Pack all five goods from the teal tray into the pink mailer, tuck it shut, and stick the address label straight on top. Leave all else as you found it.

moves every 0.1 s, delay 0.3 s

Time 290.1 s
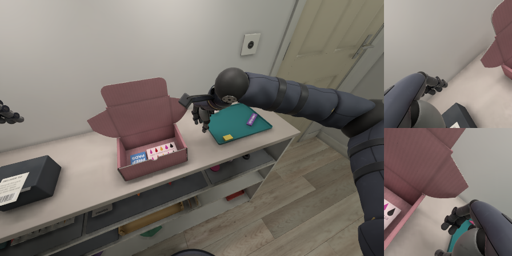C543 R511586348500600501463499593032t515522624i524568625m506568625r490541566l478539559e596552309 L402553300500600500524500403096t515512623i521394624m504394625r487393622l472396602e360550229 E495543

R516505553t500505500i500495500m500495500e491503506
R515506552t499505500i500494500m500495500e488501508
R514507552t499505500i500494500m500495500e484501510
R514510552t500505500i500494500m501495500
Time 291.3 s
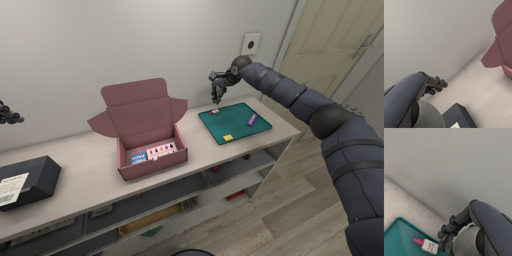C543 R530596401500600500462500592000t515539625i524551626m507551625r490541566l478539559e586558314 L402553300500600500524500403096t515512623i521394624m504394625r487393622l472396602e360550229 E495543

R500503500t501507498i499497499m499496498l501501497
R500518499t500503499i499498499m500498499r500500497
R500533499m500499499r500500497l500500498
R500530500500499500500l500500498
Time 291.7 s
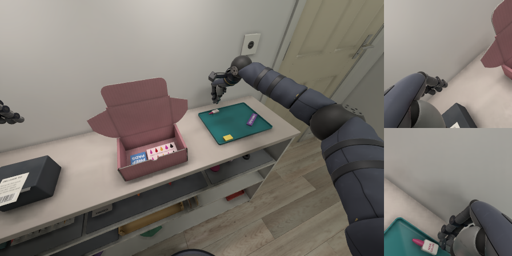C543 R530596401500600500462500592000t515541624i524550625m506550625r490541564l479539558e586558314 L402553300500600500524500403096t515512623i521394624m504394625r487393622l472396602e360550229 E495543

R501516500r500501498
R502505494
R505504488t501507498i499496499m500497499e513499495
R507504486t502510496i499495498m500495497r500500499l500501499
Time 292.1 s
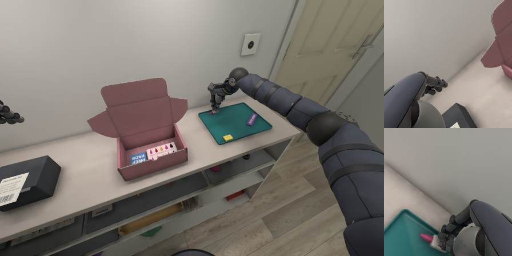C543 R530607401500600500461500592000t515541624i523550625m506550625r490541561l479540555e586563314 L402553300500600500524500403096t515512623i521394624m504394625r487393622l472396602e360550229 E495543

R507504486r500501497l500501498
R506504486
R506504486l500501498
R507504485r499501498l500501498
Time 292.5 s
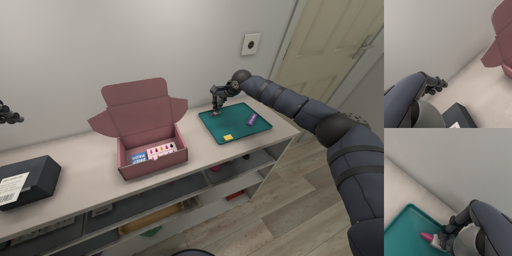C543 R532607397500600501461499592000t515542624i523550625m506550625r490542560l479540554e591563312 L402553300500600500524500403096t515512623i521394624m504394625r487393622l472396602e361550229 E495543

R507503486t501509497
R505501491
R501495498m499496498
R495479510t501503499i500501500m500501500r500499502l500499501
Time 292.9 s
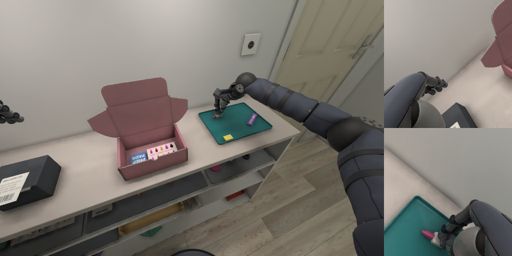C543 R534607391500600501461499592000t515543623i524550625m507550625r490543557l478542552e597563309 L402553300500600500524500403096t515512623i521394624m504394625r487393622l472396602e361550229 E495543

R491465520t500491500i501511501m500512500r501498506l501498503
R493473515t500482501i502519501m500518501l501498507
R497490505t500482501i501515500m500517500r500498507l501499504
Ri499511500m500511501r500499505
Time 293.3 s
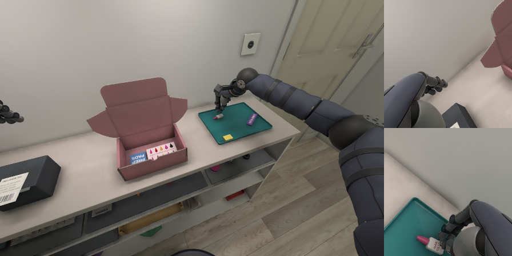C543 R533601392500600500461500592000t515542623i524551625m506551625r490542557l478541552e596562309 L402553300500600500524500403096t515512623i521394624m504394625r487393622l472396602e360550229 E495543

R501500500r500499503l500500502
Rr500500502
hold
R502503493500497500500t500497500i500503500m500503500l500500502
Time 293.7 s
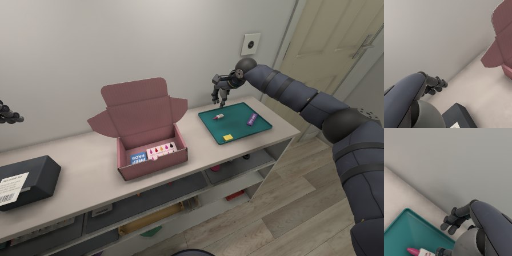C543 R532596395500600500461500592029t515525624i524568626m506569625r490540565l479540557e592559311 L402553300500600500524500403096t515512623i521394624m504394625r487393622l472396602e360550229 E495543

R506508482500492500500e518504490
R507509481500491500500e519503489
R504505489
hold
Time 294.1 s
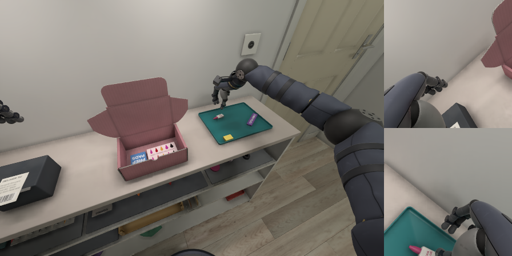C543 R533597393500600500458500591033t515523624i524571626m506571626r490540566l478539559e594559311 L402553300500600500524500403096t515512623i521394624m504394625r487393622l472396602e361550229 E495543

hold
hold
R500515500
R500530500
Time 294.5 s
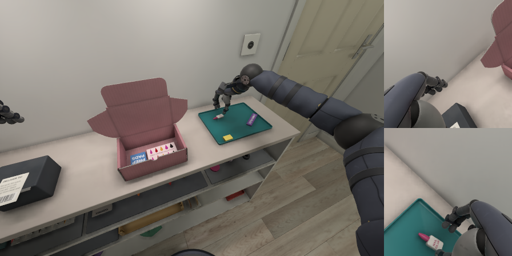C543 R534599389501600500452500588036t515521624i524572626m506573626r490540566l478539560e598560308 L402553300500600500524500403096t515512623i521394624m504394625r487393622l472396602e361550229 E495543

R500529500
R500516501
hold
R500501499
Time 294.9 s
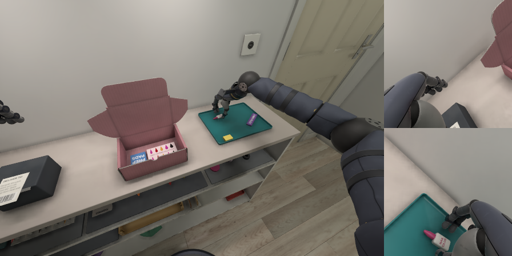C543 R534607389500600500452500588036t515521624i524572626m506573626r490540566l478539560e598563308 L402553300500600500524500403096t515512623i521394624m504394625r487393622l472396602e360550229 E495543

hold
Ri500501499
Rt500504500i500495499m500495499
Rt500512500i500487500m500487500
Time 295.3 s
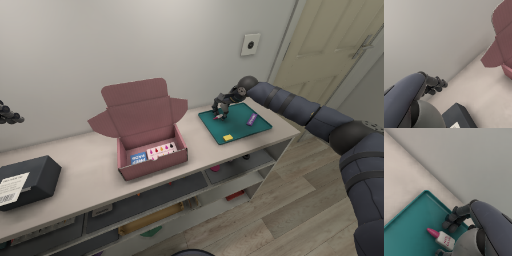C543 R534610389500600501452500588036t515521624i524572626m506573626r490540566l478539560e598565308 L402553300500600500524500403096t515512623i521394624m504394625r487393622l472396602e361550229 E495543

Ri500489500
Rt500511500i500490500m500493500
Rt500504499i500499499m500499499r500500499l501500499
Rt501508497i499498499m500498498r500500497l501500498
Rt501511496i499497498m499496497l501500497
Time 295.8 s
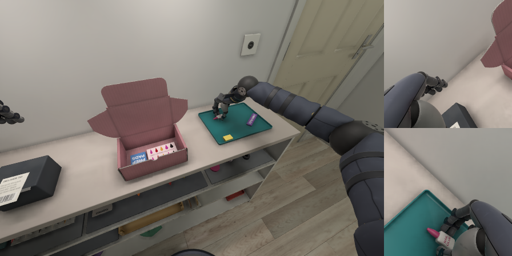C543 R534610389500600500452500588019t515529625i524563626m507563626r490540566l478539560e598565308 L402553300500600500524500403096t515512623i521394624m504394625r487393622l472396602e361550229 E495543

R500497501r500500497
R500490500t501510497i499494498m499494498r500500497l500500497
R498473497r500500497
R496460491r500500497l500500498
